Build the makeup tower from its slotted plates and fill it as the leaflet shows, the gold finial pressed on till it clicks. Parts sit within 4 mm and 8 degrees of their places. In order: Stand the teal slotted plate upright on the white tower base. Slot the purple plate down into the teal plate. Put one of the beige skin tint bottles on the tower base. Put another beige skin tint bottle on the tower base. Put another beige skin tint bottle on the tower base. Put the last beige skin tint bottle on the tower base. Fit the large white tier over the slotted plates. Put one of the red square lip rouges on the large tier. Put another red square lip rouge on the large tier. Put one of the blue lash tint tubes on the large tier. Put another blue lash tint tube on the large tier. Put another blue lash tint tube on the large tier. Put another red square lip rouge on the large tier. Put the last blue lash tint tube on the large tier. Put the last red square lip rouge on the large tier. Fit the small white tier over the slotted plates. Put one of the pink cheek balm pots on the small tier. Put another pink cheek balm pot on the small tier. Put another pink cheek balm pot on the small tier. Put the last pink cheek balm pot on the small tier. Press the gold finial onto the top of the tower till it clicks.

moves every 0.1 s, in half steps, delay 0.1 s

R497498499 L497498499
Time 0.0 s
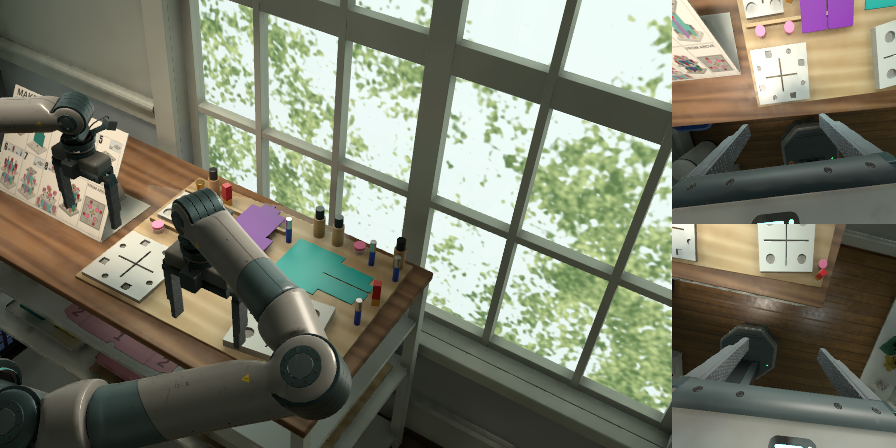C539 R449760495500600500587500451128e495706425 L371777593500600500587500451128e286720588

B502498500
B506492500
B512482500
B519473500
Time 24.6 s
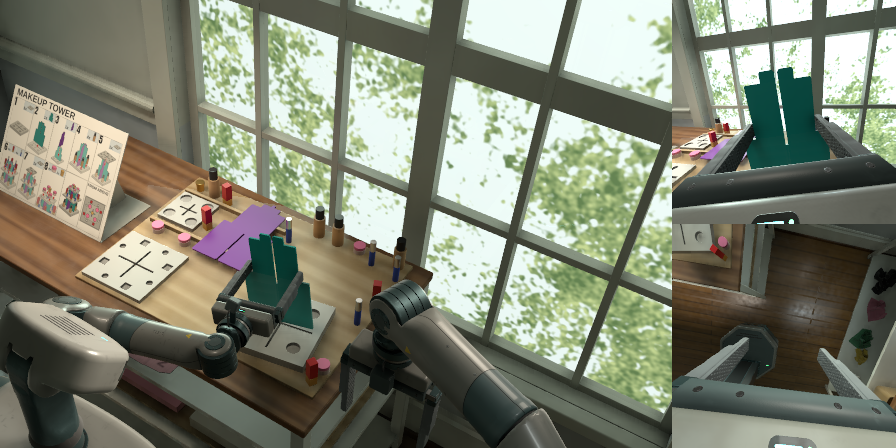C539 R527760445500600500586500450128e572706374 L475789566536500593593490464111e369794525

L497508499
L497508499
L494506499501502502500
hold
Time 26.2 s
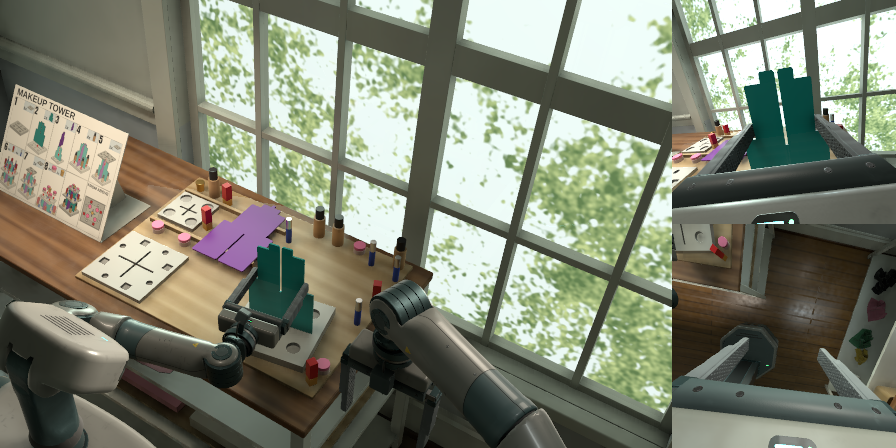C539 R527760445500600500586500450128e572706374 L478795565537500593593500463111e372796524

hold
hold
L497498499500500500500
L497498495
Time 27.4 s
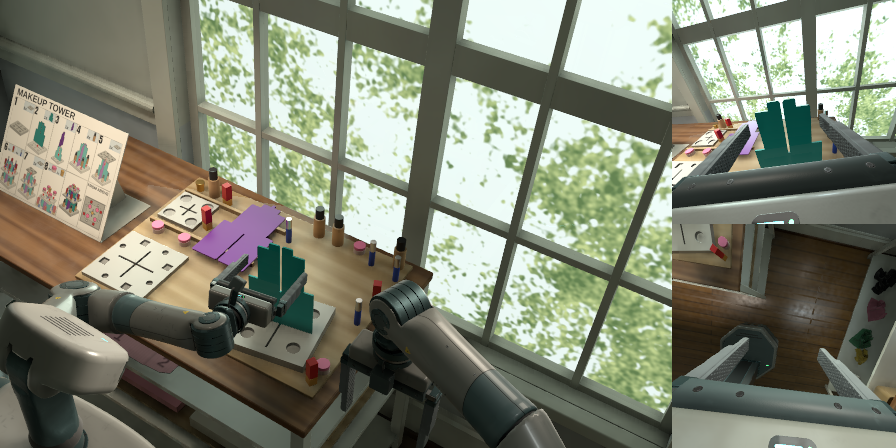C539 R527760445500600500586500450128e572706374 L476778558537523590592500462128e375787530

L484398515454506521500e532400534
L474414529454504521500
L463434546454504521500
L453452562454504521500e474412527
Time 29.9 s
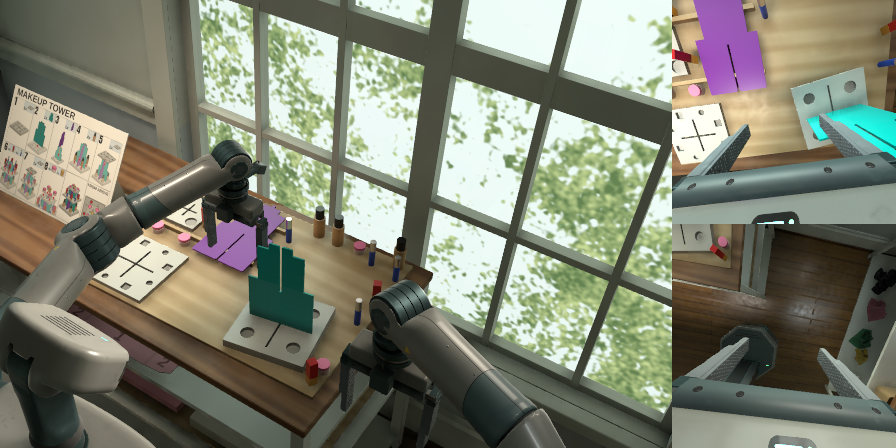C539 R527760445500600500586500450128e572706374 L451800588500600501587500450128e384752539

B509505500
B519510500
B529515500
B538520500
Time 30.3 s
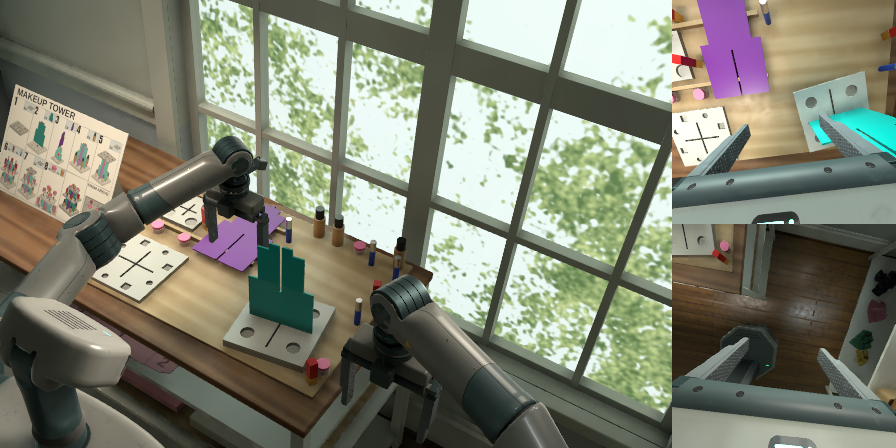C539 R527760450500600500586500450128e572706378 L452799593500600501587500450128e384752543

B545523500
B550526500
B553527500
B554528500
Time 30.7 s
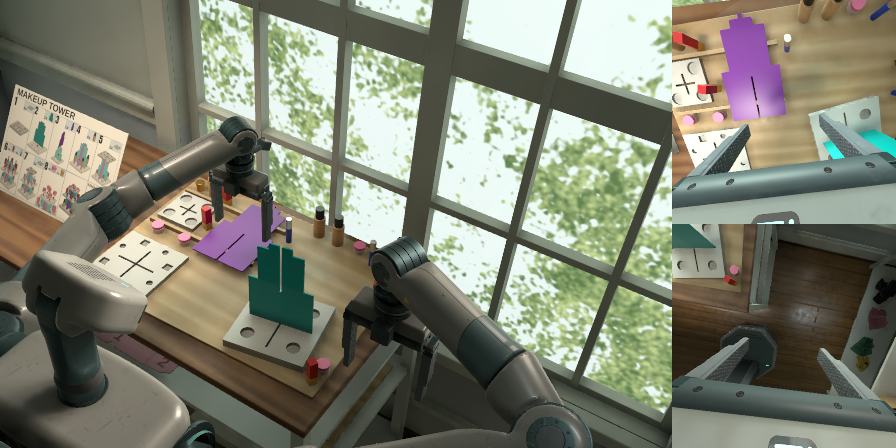C539 R528760472500600500586500450128e573706398 L453800615500600501587500450128e385752563

B554527500
B551526500
B546524500
B540521500
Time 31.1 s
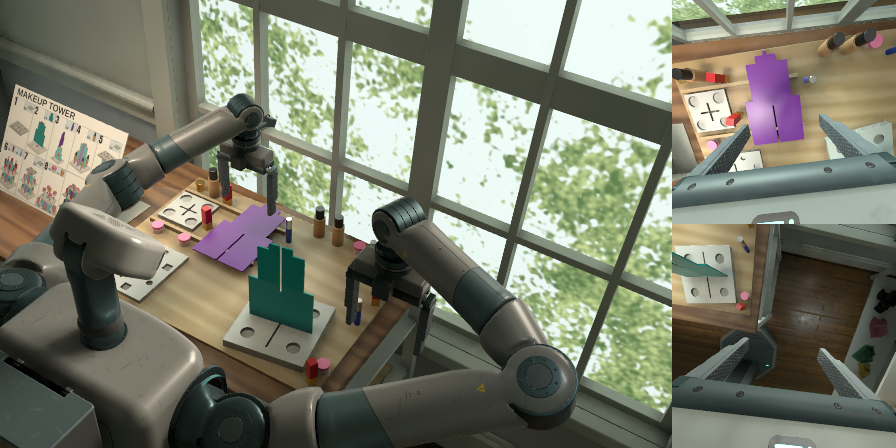C539 R530760496500600500586500450128e575706422 L454800640500600500587500450128e386752587

B532517500
B523512500
B513507500
hold
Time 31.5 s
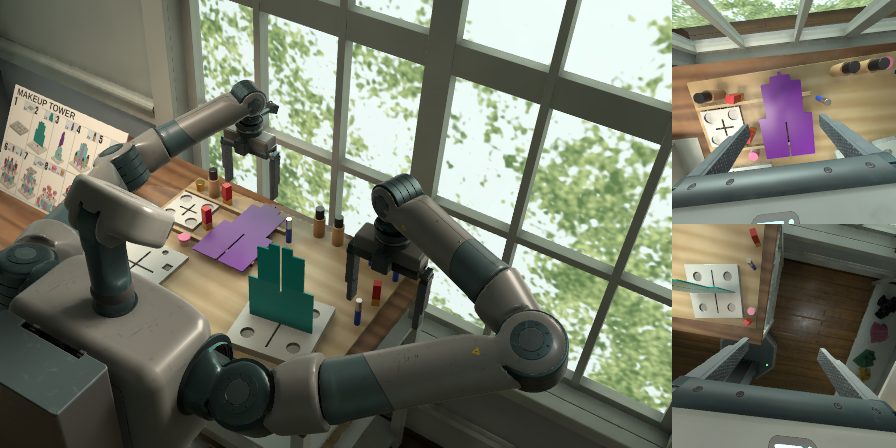C539 R530760510500600500586500450128e575706438 L454800654500600500587500450128e387752603

hold
hold
hold
hold
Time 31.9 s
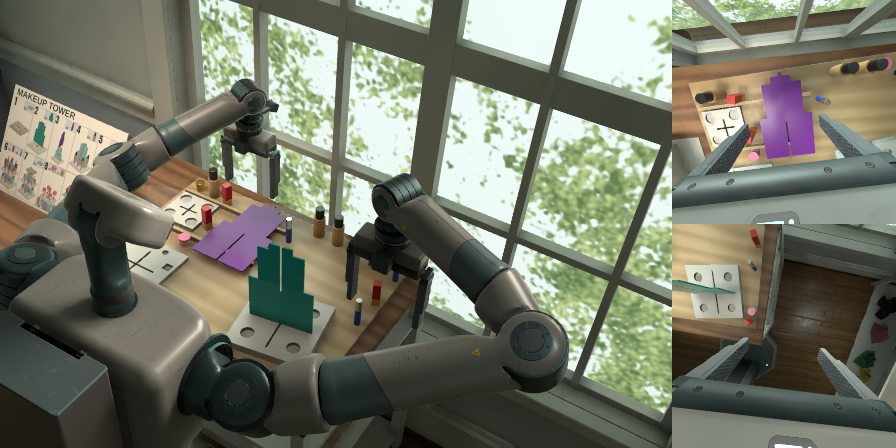C539 R530760509500600500586500450128e575706439 L455799653500600501587500450128e387752604

hold
hold
hold
L497518495
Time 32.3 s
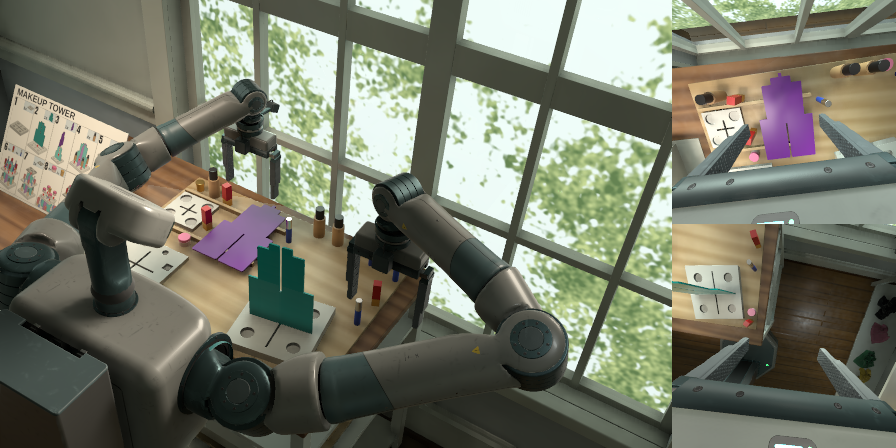C539 R530760510500600500586500450128e575706440 L455800654500600501587500450128e387752604

L497542495
L497572495
L497588495
L497592495500502500500
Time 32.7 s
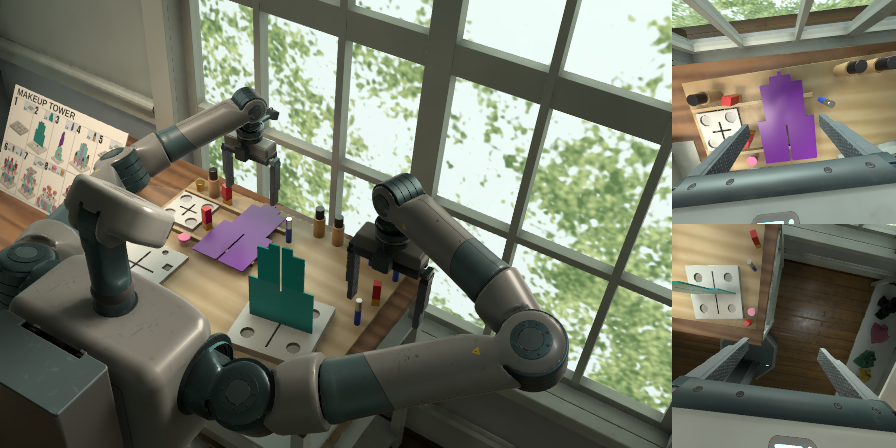C539 R530760510500600500586500450128e575706439 L455807653500600501587500450128e386755604

L497588495
L497574495
L498558497500500500500
L498536497
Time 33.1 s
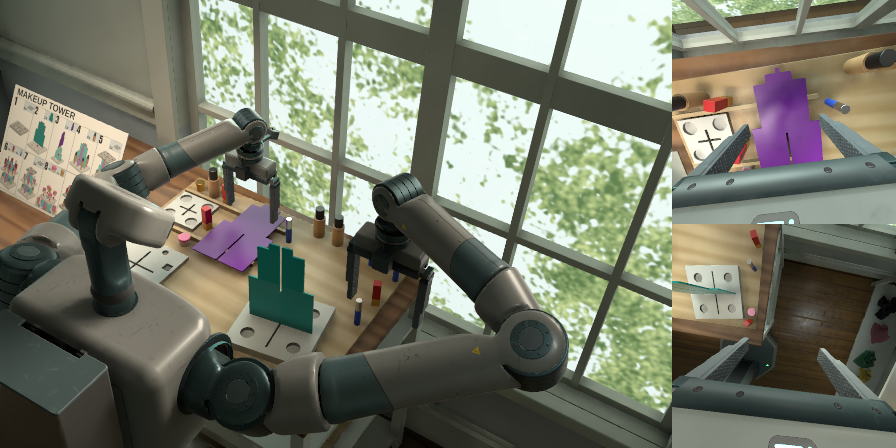C539 R530760510500600500586500450128e575706439 L454821653500600500586500449128e386763603

hold
hold
hold
hold
L498514501
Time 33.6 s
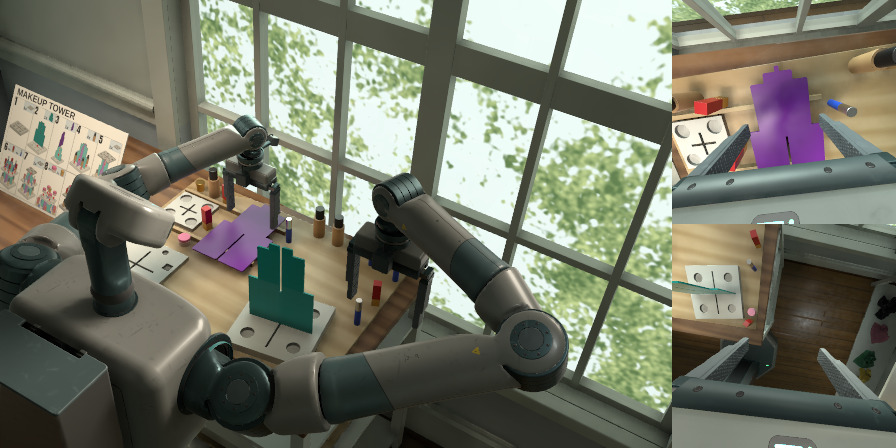C539 R530760510500600500586500450128e575706439 L454824652500600500586500449128e386765602

L498530501
L500544500
L500548500
L500544500
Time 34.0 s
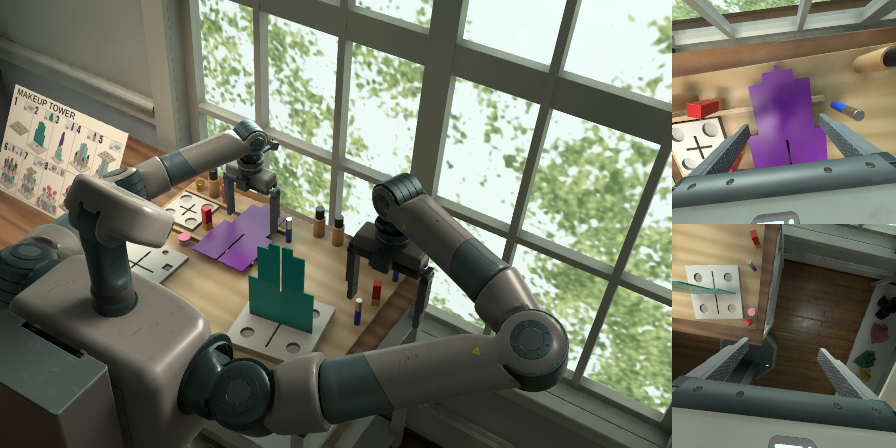C539 R530760510500600500586500450128e575706439 L454829653500600500586500450128e386767601

L499538498
L499526498
hold
hold
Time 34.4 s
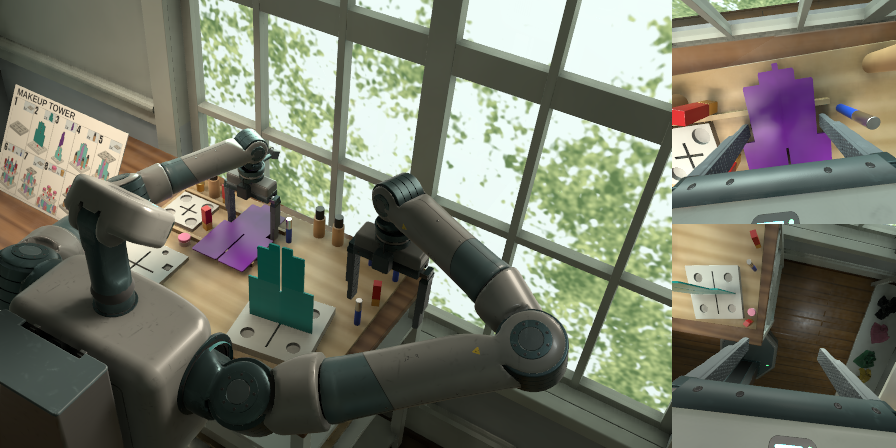C539 R530760510500600500586500450128e575706439 L455835653500600500586500449128e387770600

hold
hold
L497498499500500500472
hold
hold
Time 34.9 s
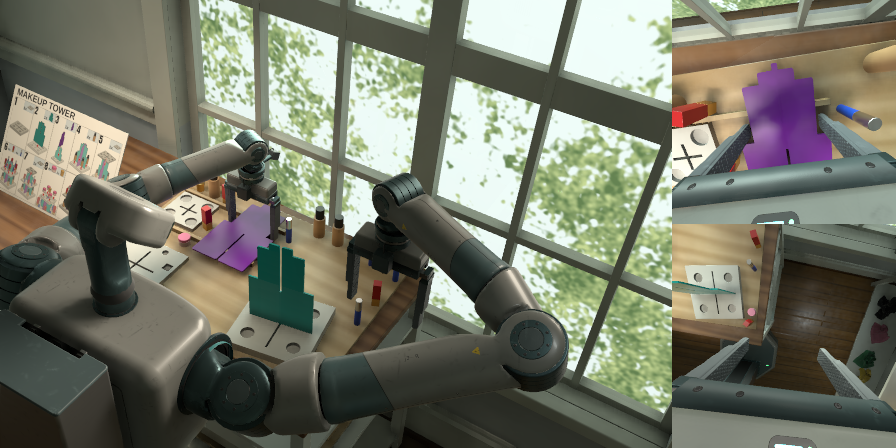C539 R530760510500600500586500450128e575706439 L455835653500600500586500449111e387771600

hold
L499484498
L499462498
L499436498e498466508
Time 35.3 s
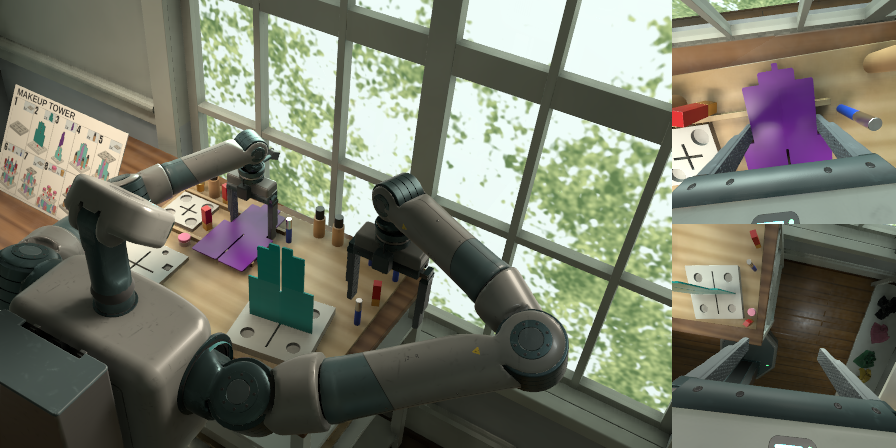C539 R530760510500600500586500450128e575706439 L455835653500600500586500449111e387770600

L499414498501502497500e494456513
L499398498504506495500
L500386500507510493500
L501378502512514490500
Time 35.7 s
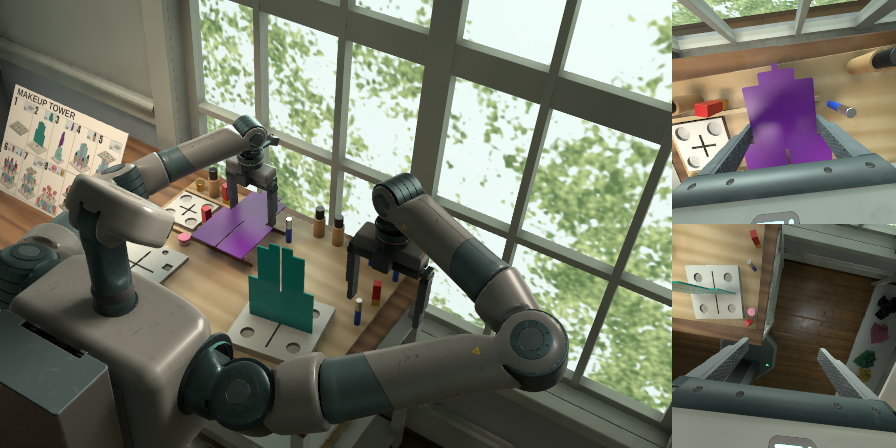C539 R530760510500600500586500450128e575706439 L455822653502600502585500448111e385765602

L502372503516520485500
L503370505523526480500
L503372505525532476500
L506376501527534475500
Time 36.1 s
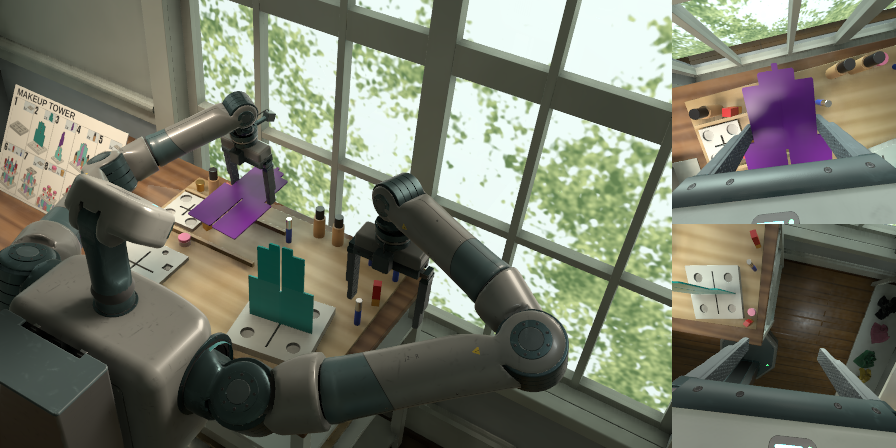C539 R530760510500600500586500450128e575706439 L456802654511599511579498439111e379759604

L510380493527534472500e440472506
L514386481526534471500
L516392466525534469500
L519400449522536468500
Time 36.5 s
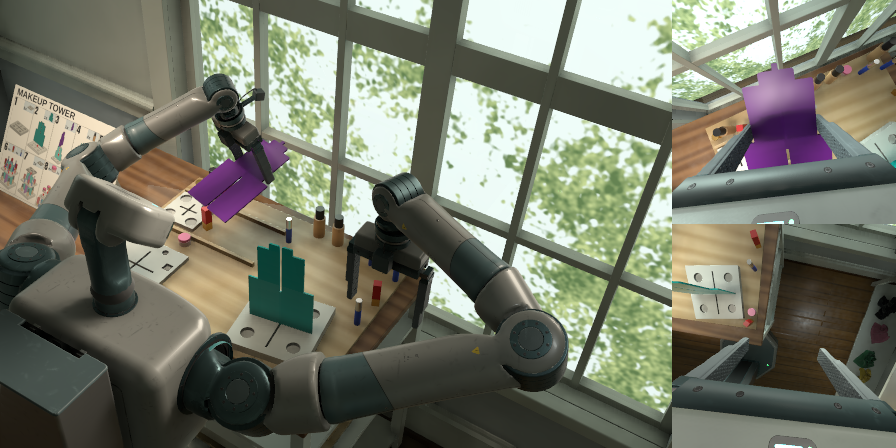C539 R530760510500600500586500450128e575706439 L458784653528593522566498425111e368754606

L522410435521534467500
L526418420518536466500
L528426407516534466500
L529430399515536464500
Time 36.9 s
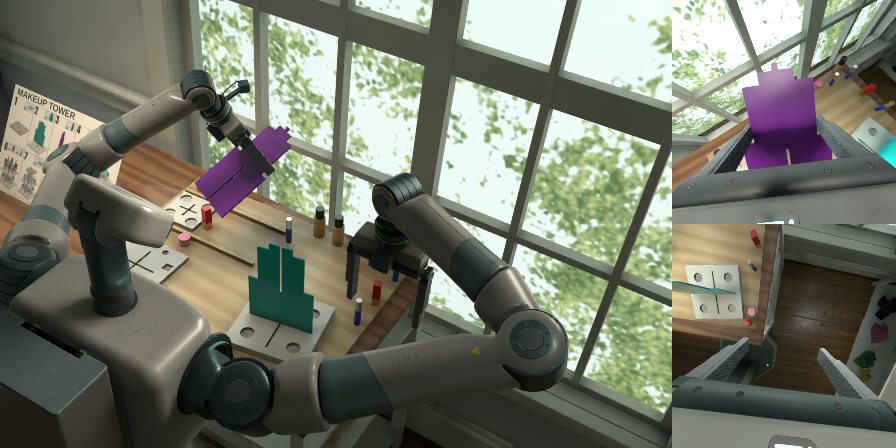C539 R530760510500600500586500450128e575706439 L461770643549583526550497413111e359755605

L530430394515534464500
L529432392513534462500
L531430391513536462500
L530430389513536462500
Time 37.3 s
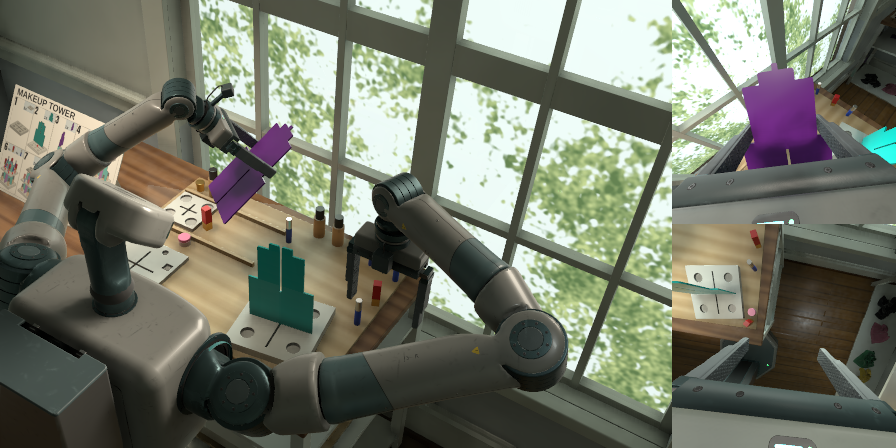C539 R530760510500600500586500450128e575706439 L466759627568570521532497405111e351759603

L530430389512536463500
L529428388509534463500
L528428386503534462500
L526428387500534460500e498536489
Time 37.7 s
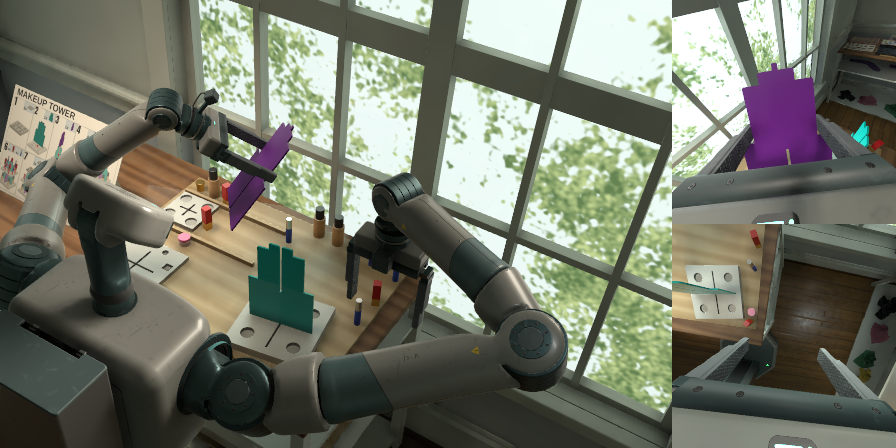C539 R530760510500600500586500450128e575706440 L471748610584553511513499401111e348764602

L525430385497536459500
L523430386495536460500
L522428385495536460500
L523428386495534460500
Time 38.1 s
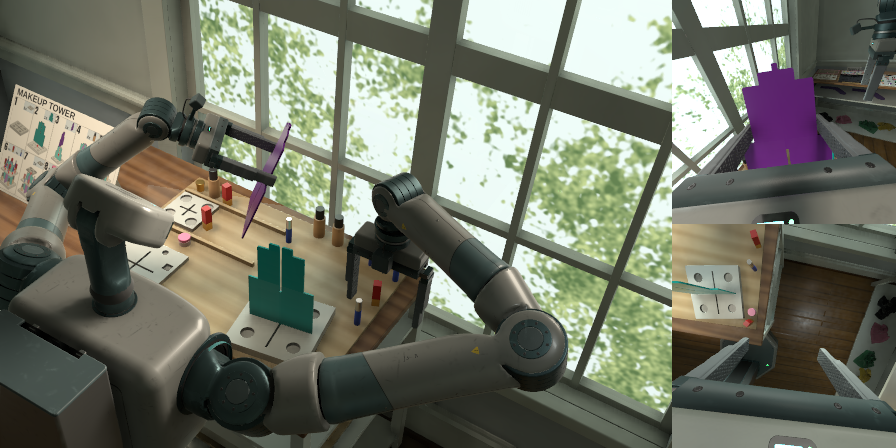C539 R530760510500600500586500450128e575706440 L476737592594534493494496400111e348769600

L522426385495534460500
L518430390495534460500
L515434396495532463500
L512452413496526469500
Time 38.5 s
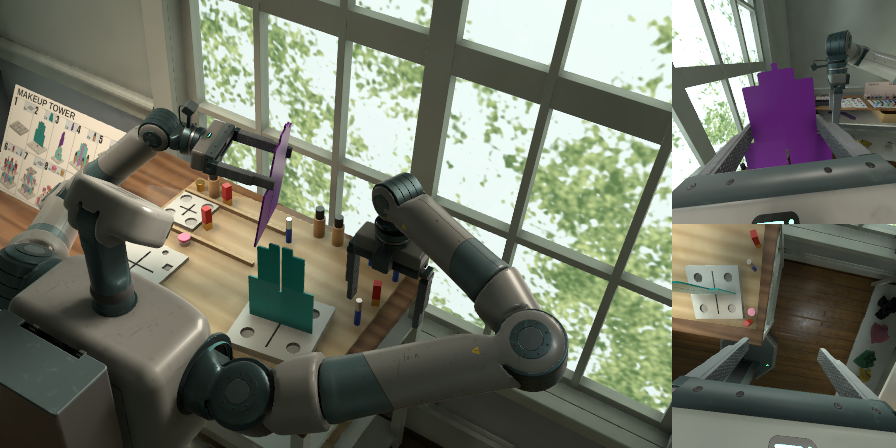C539 R530760510500600500586500450128e575706440 L479726574596513474475497403111e355776599

L507480435497520478500
L504500459498512487500
L500506478
L499504491499502496500
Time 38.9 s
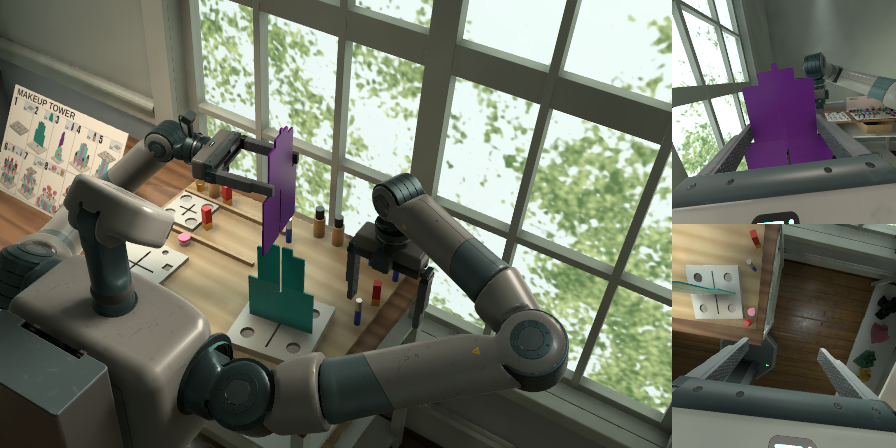C539 R530760510500600500586500450128e575706440 L481723564593501464464500407111e361784596

hold
hold
hold
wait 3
L494512499
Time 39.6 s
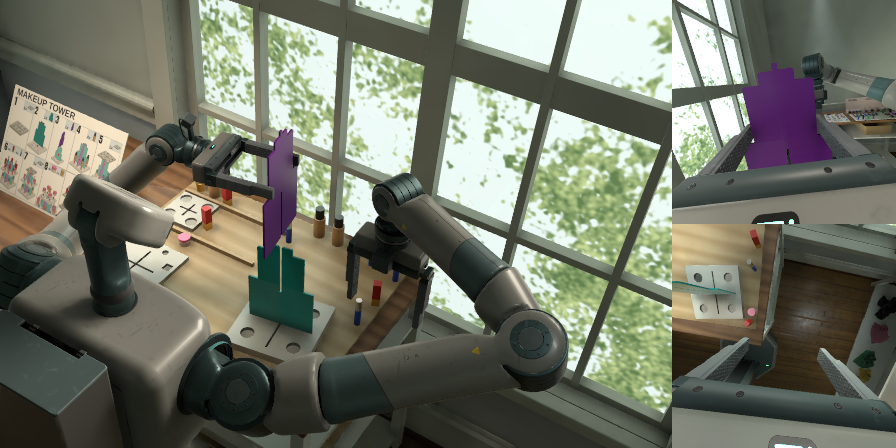C539 R530760510500600500586500450128e575706440 L481723564593500464464500407111e361785595

L493524500
L493532500
L494532499
L496528498
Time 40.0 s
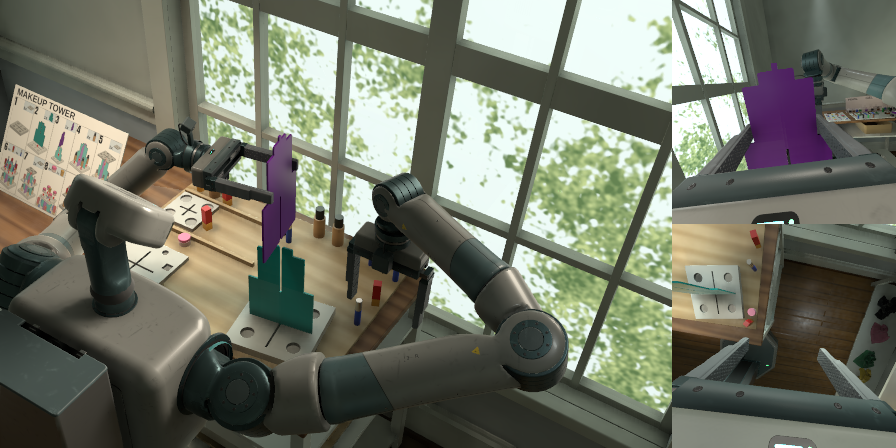C539 R530760510500600500586500450128e575706440 L481727564593500464464500407111e360788594

L498526497
L498530497
L499540498
L497562499
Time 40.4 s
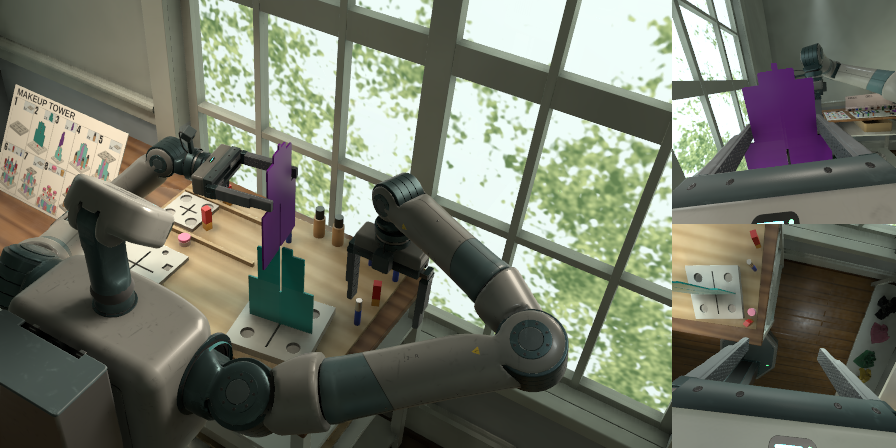C539 R530760510500600500586500450128e575706440 L480732564593500464464500407111e358791592

L497582499
L496594498
L498596497
L501584497
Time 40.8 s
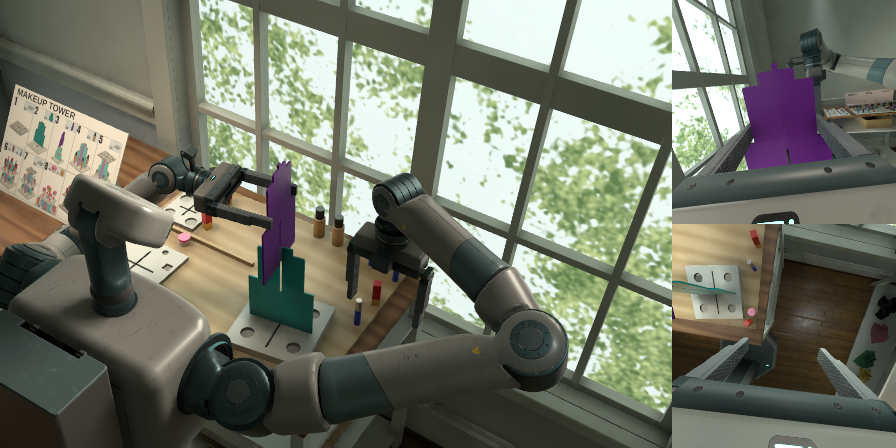C539 R530760510500600500586500450128e575706440 L480745564593500464464500407111e354799587

L502570496
L504558495
L504548495
L503540498
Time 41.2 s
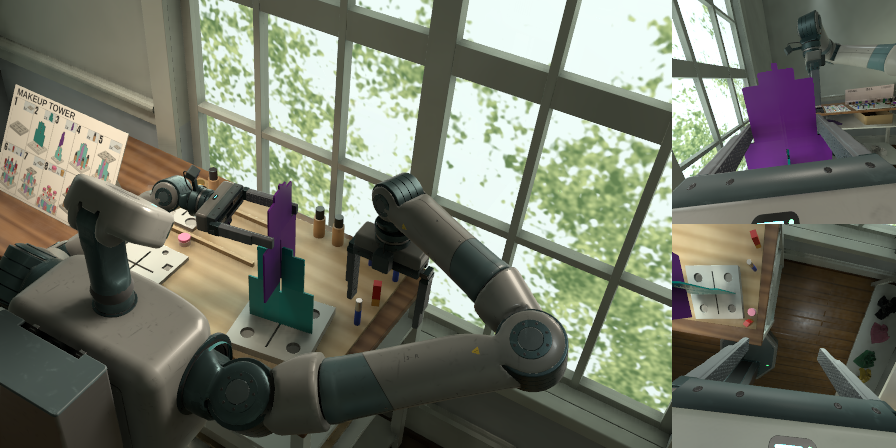C539 R530760510500600500586500450128e575706440 L481756563593500464464500407111e350806580

L499534498
L497530499
L497530499
L499530498
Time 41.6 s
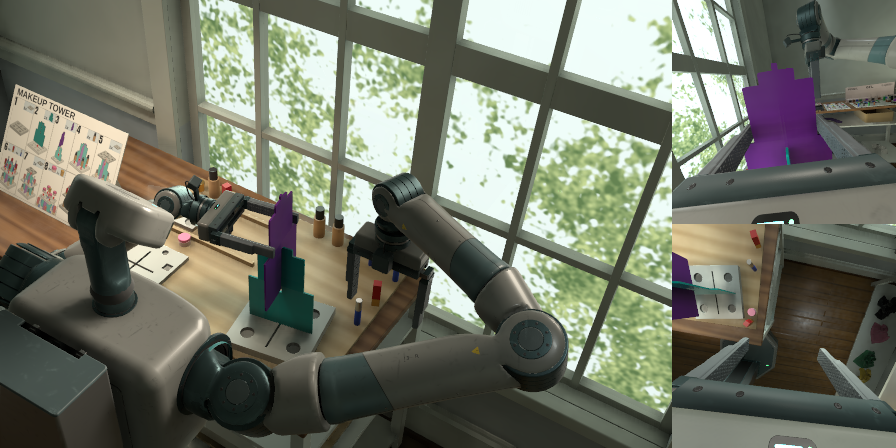C539 R530760510500600500586500450128e575706440 L481762563593500464464500407111e349810577

L499534498
L499546498
L497556499
L498566501498500501500
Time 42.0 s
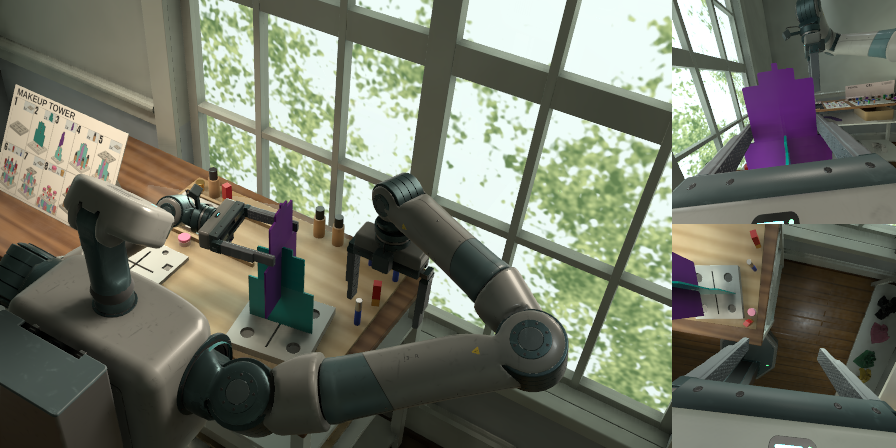C539 R530760510500600500586500450128e575706440 L481769563593500464464500407111e348812574

L499568503497500502500
L501568504495500503500
L501562504495500503500
L498550501
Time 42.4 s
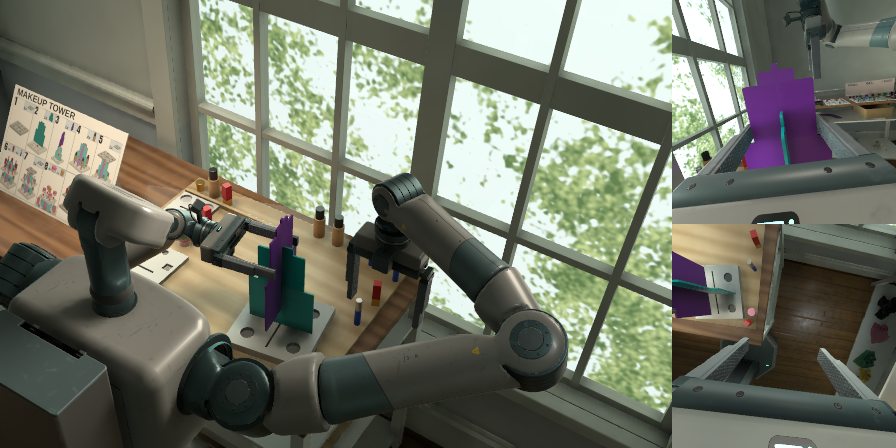C539 R530760510500600500586500450128e575706440 L482780564593500464464498407111e346817568

L498538501
L499528498
L499522498
L499514498
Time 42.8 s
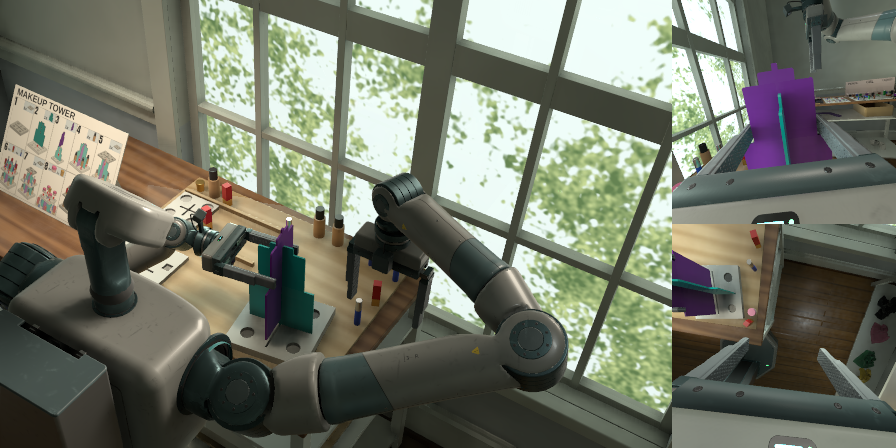C539 R530760510500600500586500450128e575706440 L482786564593500464464497407111e345820565

hold
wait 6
L496500498
L499502498497498499500
L499506498
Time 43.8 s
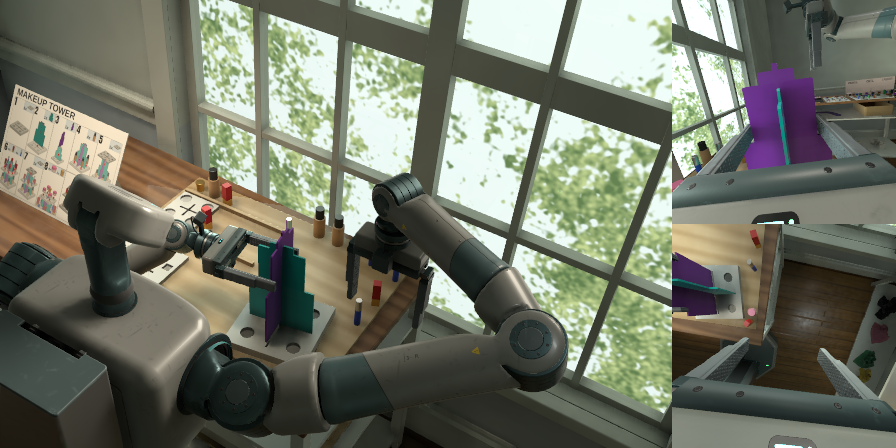C539 R530760510500600500586500450128e575706440 L482788564593500464464497407111e345821564

L499506498
L499508498
L497508499
L498506497498502501500
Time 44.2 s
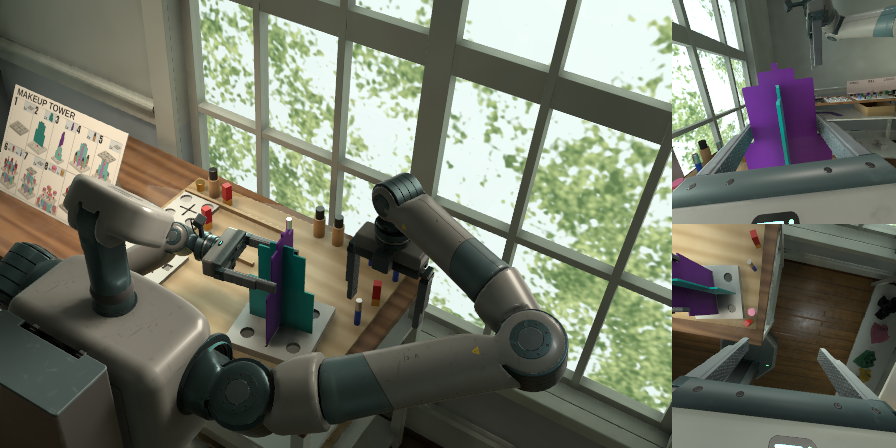C539 R530760510500600500586500450128e575706440 L482789564594500465465497407111e345821562

L498504497500506500500
L498500497500508500500
L498500497498510501500
hold
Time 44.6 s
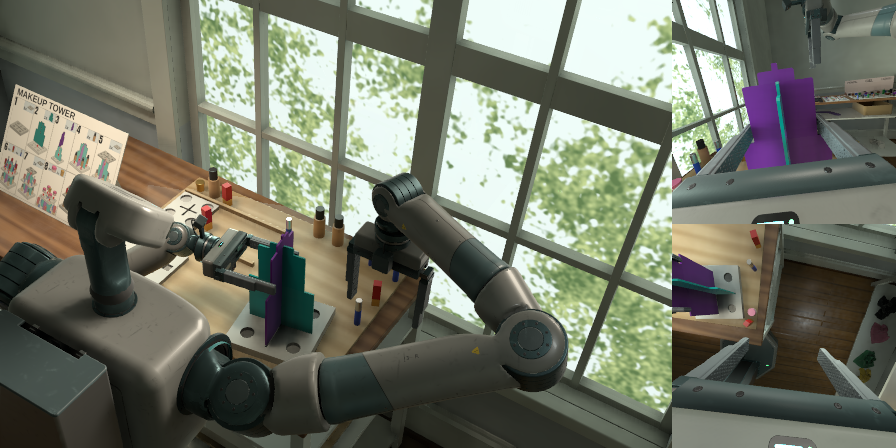C539 R530760510500600500586500450128e575706440 L482790564593500463463497407111e345822562

L498498497499502498500
hold
L499498498499498498500
L499500498
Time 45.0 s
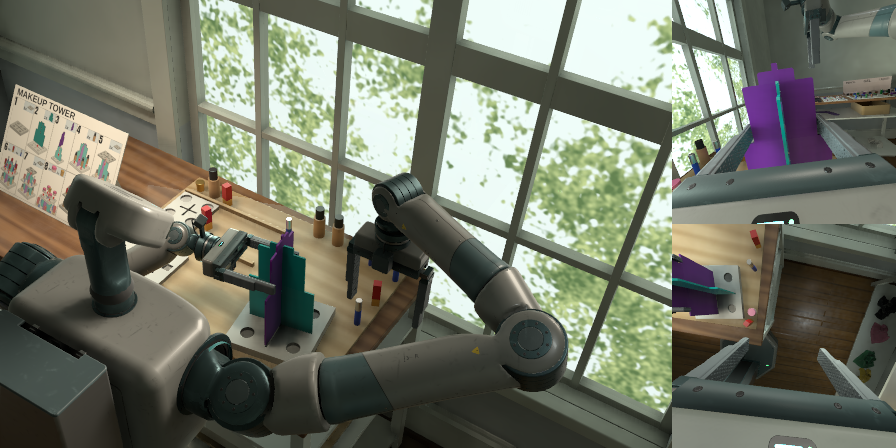C539 R530760510500600500586500450128e575706440 L482790564593500462462497408111e345822562

hold
hold
L497500499
hold
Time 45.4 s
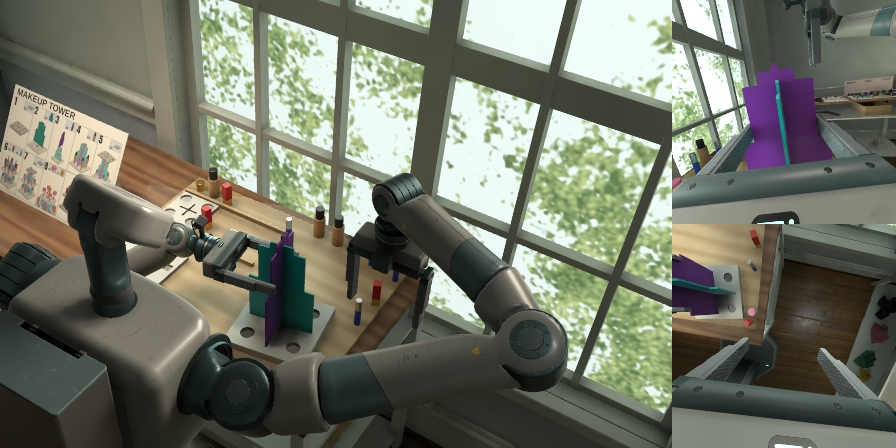C539 R530760510500600500586500450128e575706440 L482790564593500463463497407111e345822562

L496502498502500499500
L495506496503500498500
L495508496
L497512495503500498500
